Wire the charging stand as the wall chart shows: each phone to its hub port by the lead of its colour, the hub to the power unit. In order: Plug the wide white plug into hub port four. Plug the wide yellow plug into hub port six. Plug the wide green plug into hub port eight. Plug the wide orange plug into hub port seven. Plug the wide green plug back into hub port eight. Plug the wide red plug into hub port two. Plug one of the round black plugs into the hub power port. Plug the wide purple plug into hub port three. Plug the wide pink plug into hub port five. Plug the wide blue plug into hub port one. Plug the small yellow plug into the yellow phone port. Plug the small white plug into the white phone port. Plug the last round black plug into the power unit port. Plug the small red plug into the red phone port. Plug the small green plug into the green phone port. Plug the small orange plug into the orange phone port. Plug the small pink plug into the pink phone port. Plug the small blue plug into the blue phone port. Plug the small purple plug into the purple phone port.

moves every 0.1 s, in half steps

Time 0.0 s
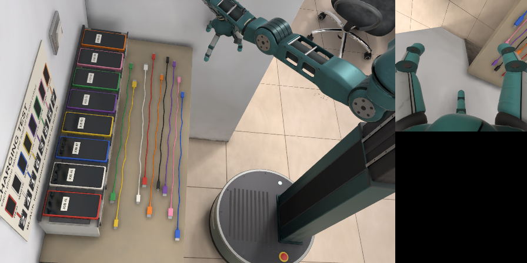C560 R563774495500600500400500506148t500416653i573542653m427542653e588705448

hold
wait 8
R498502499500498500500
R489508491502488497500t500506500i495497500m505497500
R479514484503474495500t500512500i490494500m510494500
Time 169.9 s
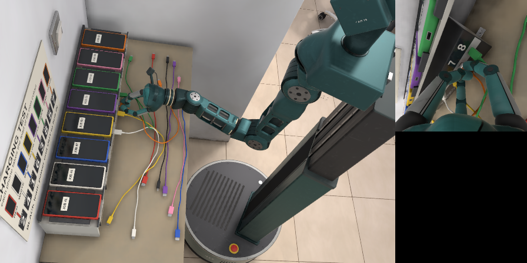C560 R479793432412547500547588499013t500517639i511507651m488507652e598782405

hold
hold
Rt500501500m531482476
hold
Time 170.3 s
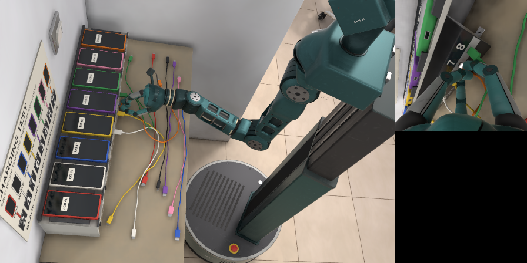C560 R479793432412548500548588499014t500518639i511506652m488507652e599782405

hold
Rt500498502i473485481m527484480
Rt500496503i476486483m525486483
Rt500495504i478487485m523487485
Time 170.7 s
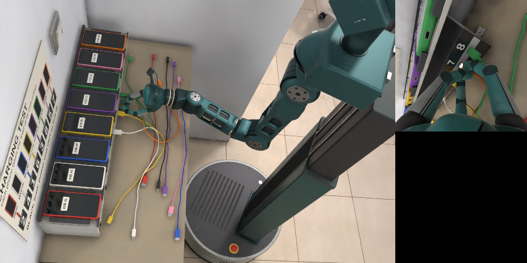C560 R479793432412547500547588499013t500517641i511507652m488507653e599782405

Rt500496503i479488486m522487486
Ri479488487m521488486
Ri480488487
Rt500498501m520488487
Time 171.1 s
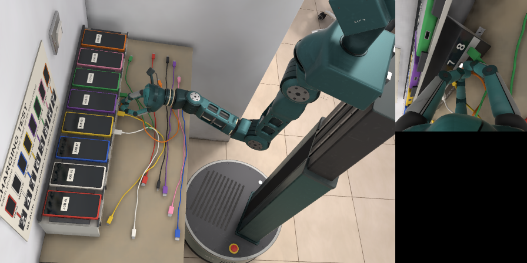C560 R479793432412547500547588499011t500514643i511507653m488507653e599782405

Ri481489487
Rt500498502i481489488
Rm520489488
R498500499500500500500
hold
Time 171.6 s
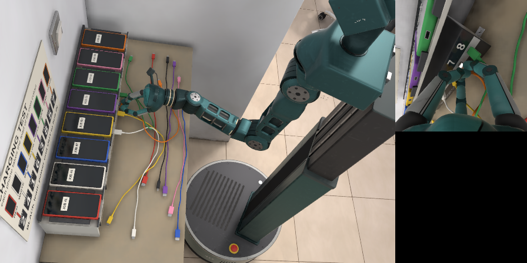C560 R479793432412548501548588499011t500514644i512507653m488507653e599782405

Rt500499501
R499500502
hold
R500500500m520489487
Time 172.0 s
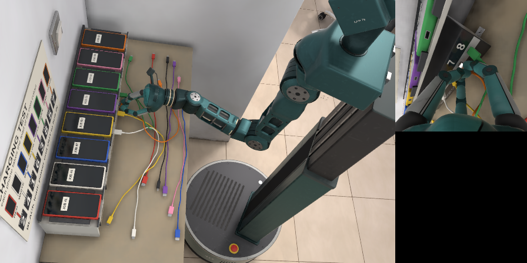C560 R479793432412548500548588499011t500514644i511507653m488507653e599782405

hold
hold
hold
R497500501t500498501i482489488m519489488
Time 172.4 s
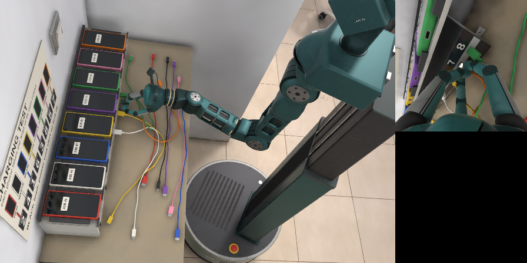C560 R479793432412547500547588499011t500514644i511507653m488507653e599782405

R496498502499500497500t500491504i487492492m514492492
R496498502500500496500t500482507i494497497m506496497
R497496501500500496500t500481507i498499500m502499499
R496496500500498493500t500482507
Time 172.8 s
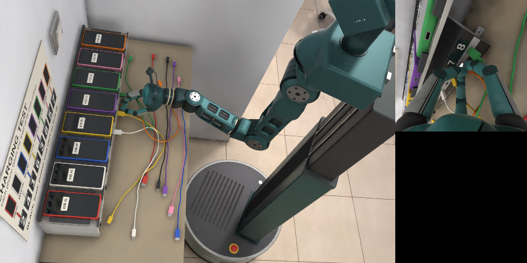C560 R479793432414550500550586499005t500504646i512507653m488507653e599782405

R497496501500498488500t500484507i497498499
R497496501500500488500t500490504
R497494501500500488500i496498498m503498499
R497494501499500487500
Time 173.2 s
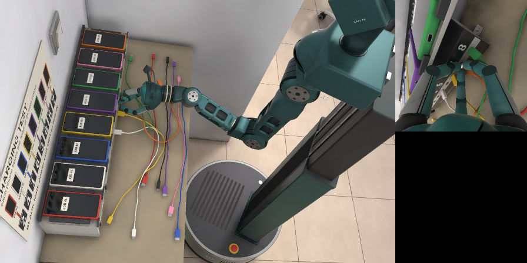C560 R479792432418558500558582499008t500491652i511507653m488507653e597782406

R497496501499500487500t500498501m504498499
R499498502i495497498
Rm505497498
hold
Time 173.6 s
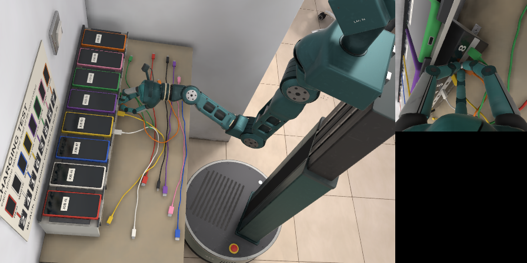C560 R479792432421562500562579499008t500490652i511506653m488507654e595782406

Rt500498501m506497497
Ri495497497m506496496
Rm507496496
hold
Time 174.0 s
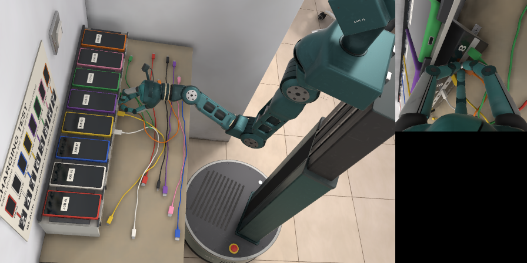C560 R479792432421561500561579499008t500490652i511506653m488507654e595782406

Rt500497501i494496496m508496496
Rt500500501i495497497m506497497
Rt500504501i497498499m503498499
Ri498499499
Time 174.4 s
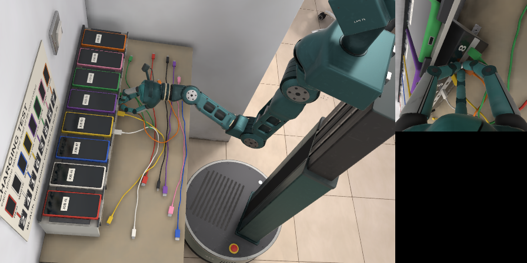C560 R479792432421561500561579499007t500492653i511506653m488507654e595782406

Rt500503500
Rt500502497i494496496m507496496
Rt500505496i489494494m511493493
Rt500507495i485492492m515491491
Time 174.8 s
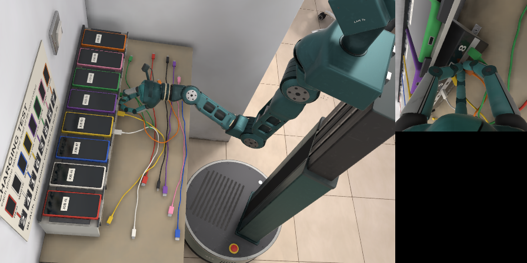C560 R479792432421561500561579499004t500496650i511506653m488507654e595782406

hold
Ri485492491
Rt500498501i492495495m508495495
R497500501t500496502i494496497m507496497
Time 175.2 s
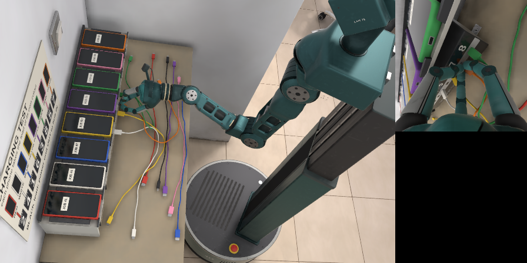C560 R479792432421561500561579499003t500497650i511506653m488507654e595782406

R496500500
Rt500499501i492496496m508495496
R494500501t500504498i488493493m513493493
R494498501t500506497i485491491m515491491
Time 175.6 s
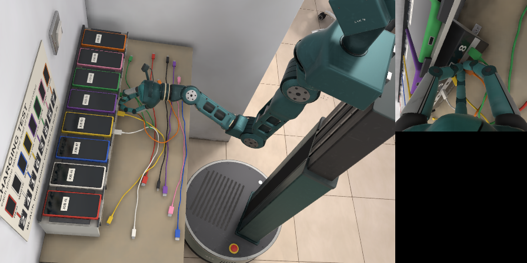C560 R479792432421562500562579499003t500497650i511507654m488507654e595782407

hold
hold
Rt500498501i492495496m508495496
Rt500496501i494496496m507496496
Rt500497501
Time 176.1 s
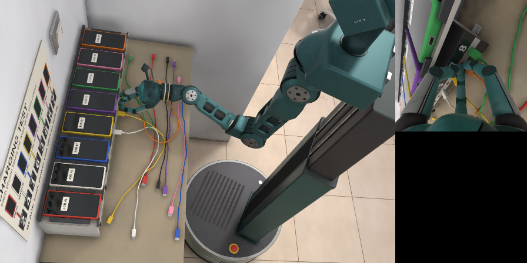C560 R479792432421562500562579499004t500496650i511507654m488507654e595782407

Rt500501499i490494494m510494494
Rt500506497i485492491m515491491
hold
hold
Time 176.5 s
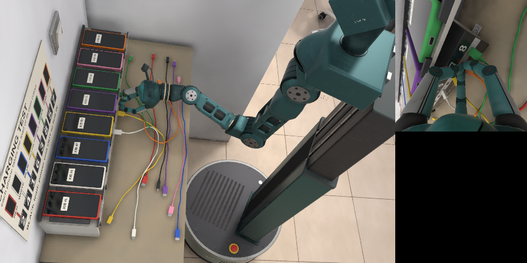C560 R479792432421562500562579499002t500498649i511507653m488507654e595782407

Rt500499500i489494494m511494494
R494496501t500496502i494496497m507496496
R494494501
Rt500500501i491495496m509495495
R496496502t500504498i487492492m513492492
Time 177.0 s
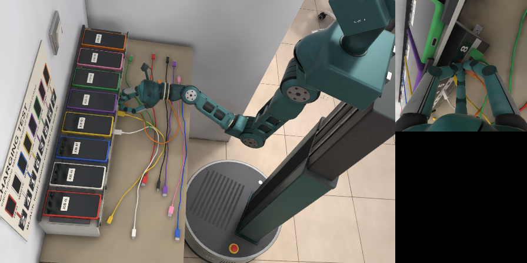C560 R479791432421562500562579499004t500496651i512507654m489507653e595782407

R497496501t500506497i485491491m515491491
R496496502
R494496501
Rt500496502i494496497m506496497
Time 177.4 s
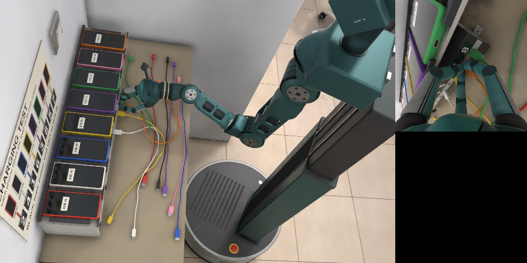C560 R478790432421562499562579499002t500498649i511507653m489507653e594782407

R496498500t500496502
hold
R496500500t500501499i491495495m509495495
Rt500505497i489493493m511493493
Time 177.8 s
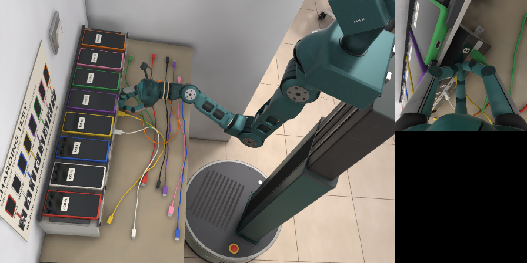C560 R478790432421561500561579499000t500496650i509505652m491505652e594782407

Rt500499501i496498498m504498498
Rt500498503i499499501m502499501
Rm501499501
R503500499t500488502i505503500m495503500
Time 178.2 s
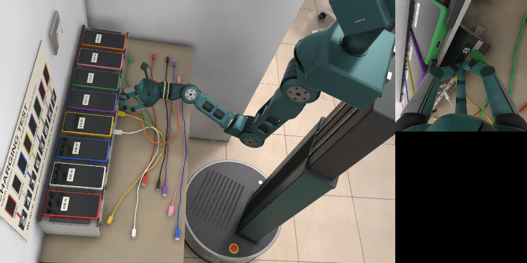C560 R478790432421561500561579499001t500496652i510506654m490506654e594782407

R509496501t500480501i508505499m492505499
R519486500t500479501
R527474498t500481501
R541474488502494494500t500487501
